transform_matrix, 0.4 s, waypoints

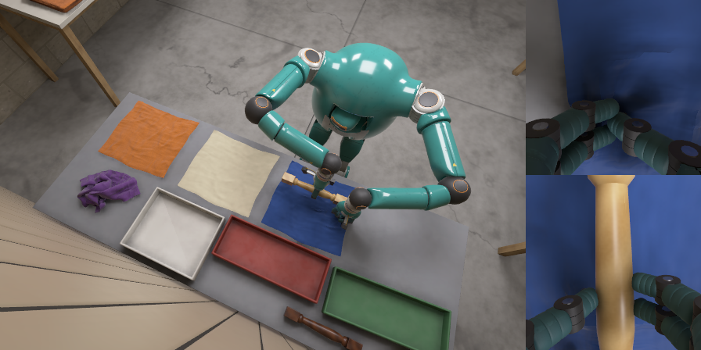R 447 -16 76, 0 -1 -100, -100 0 0, 24, tips 0 -20 144, 12 21 146, -12 22 146. L 497 120 20, 0 0 -100, -1 -100 0, 0, tips 0 4 145, 12 -4 146, -12 -5 146. Base. Camera 922 -72 1116, -39 -15 -91, -40 92 2
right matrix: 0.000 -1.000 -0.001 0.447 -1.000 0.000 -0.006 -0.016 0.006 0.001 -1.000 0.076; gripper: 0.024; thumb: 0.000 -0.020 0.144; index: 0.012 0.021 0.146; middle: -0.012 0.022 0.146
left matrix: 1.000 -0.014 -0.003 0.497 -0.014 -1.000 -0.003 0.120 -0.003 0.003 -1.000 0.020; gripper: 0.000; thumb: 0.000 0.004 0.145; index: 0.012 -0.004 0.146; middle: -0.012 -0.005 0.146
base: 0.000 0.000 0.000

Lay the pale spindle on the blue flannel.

right gripper: 0.009; thumb: 0.000 -0.006 0.139; index: 0.012 0.011 0.144; middle: -0.012 0.010 0.143
left matrix: 1.000 -0.014 -0.003 0.497 -0.014 -1.000 -0.002 0.121 -0.003 0.002 -1.000 0.016; thumb: 0.000 -0.011 0.137; index: 0.012 0.008 0.140; middle: -0.012 0.007 0.141
